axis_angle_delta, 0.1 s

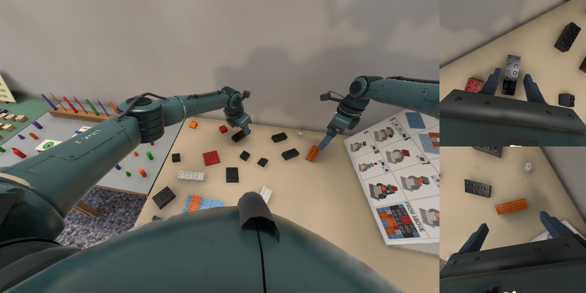R 600 -318 101, -1 4 -100, 86 -51 -3, 110. L 648 6 51, 30 -27 -92, -66 -75 1, 49. Base. Head 10 50. Camera 105 13 559, 63 11 -77, 17 -99 0

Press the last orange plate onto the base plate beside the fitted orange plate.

right position: -0.1 0.9 -4.3; rotation: -0.52 -0.16 0.84 4.8
left position: 0.0 0.0 0.0
base: 0.0 0.0 0.0
